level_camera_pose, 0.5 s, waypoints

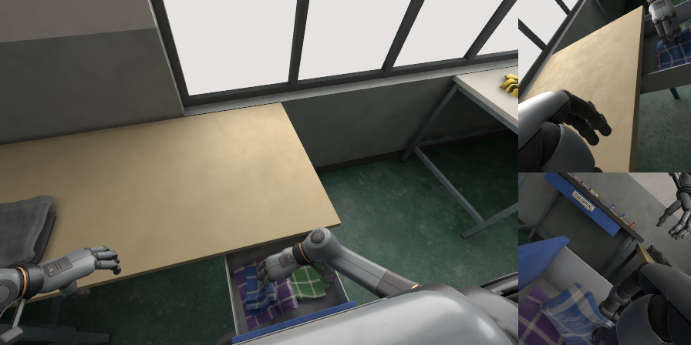R 34 792 174, -32 94 -10, -90 -33 -29, 0, tips 18 41 122, 24 57 124, 6 57 124, -13 52 121. L -390 615 136, -1 100 0, -66 -1 -75, 57, tips 17 -10 124, 27 -84 125, 6 -84 124, -16 -84 121. Base. Head -14 52. Camera 1502, 0 80 61, 100 0 0
R508698294468594490410467471000t500500500i500500500m500500500r500500500 L403654284499600500434499425057t500500500i500500500m500500500r500500500 B500500500 E500500

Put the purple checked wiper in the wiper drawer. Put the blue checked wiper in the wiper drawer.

R513706295468594489412466467000t503522490i499484494m500493497 Lm500501500r500501500
